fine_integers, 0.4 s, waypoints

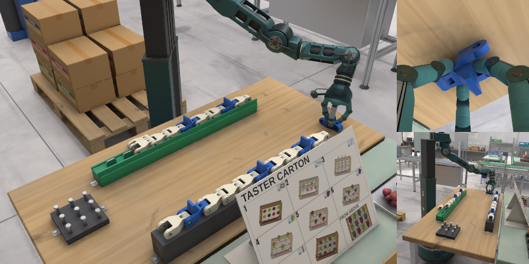R 575 -238 31, -2 4 -100, 36 93 3, 30, tips 0 -23 152, 20 12 153, -21 12 153. Base. Camera 262 -1548 921, -12 80 -59, 99 13 -4
57549,-23811,3068,-5749,-30571,-493,3034,0,-2324,15246,2033,1174,15259,-2052,1185,15276,0,0,0

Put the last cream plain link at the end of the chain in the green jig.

57551,-23805,3340,-5747,-30569,-494,1245,0,-1313,14857,764,434,14699,-729,471,14690,10,0,0
